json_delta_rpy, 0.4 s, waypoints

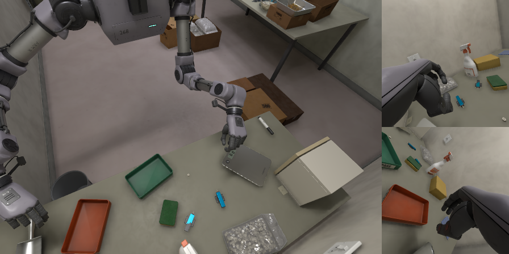R 518 -569 201, 35 -18 -92, 81 55 20, 33, tips 15 23 124, 23 71 125, 5 71 126, -11 40 66, -27 38 59. L 622 102 220, 27 -41 -87, -87 27 -40, 11, tips 16 -28 109, 22 -65 110, 5 -43 75, -11 -40 66, -27 -38 60. Base. Camera 830 -240 871, -46 34 -82, 52 85 7

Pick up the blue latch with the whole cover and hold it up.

{"right": {"position": {"x": 0.0, "y": 0.6, "z": -0.1}, "thumb": {"thumb_x": -0.5, "thumb_y": -0.5, "thumb_z": 0.3}, "index": {"index_x": -0.1, "index_y": -0.5, "index_z": 0.2}, "middle": {"middle_x": 0.0, "middle_y": 0.1, "middle_z": 0.1}, "ring": {"ring_x": 0.0, "ring_y": -0.4, "ring_z": 0.0}, "little": {"little_x": 0.2, "little_y": 0.0, "little_z": -0.7}}, "left": {"position": {"x": 0.0, "y": 0.3, "z": 0.0}, "thumb": {"thumb_x": 0.1, "thumb_y": 0.0, "thumb_z": 0.1}, "index": {"index_x": -0.1, "index_y": 0.0, "index_z": 0.0}, "middle": {"middle_x": 0.0, "middle_y": 0.8, "middle_z": -0.6}, "ring": {"ring_x": 0.1, "ring_y": 0.0, "ring_z": 0.4}, "little": {"little_x": 0.0, "little_y": 0.0, "little_z": 0.1}}, "base": {"forward": 0.8, "left": 10.6, "turn_left": 10.5}}
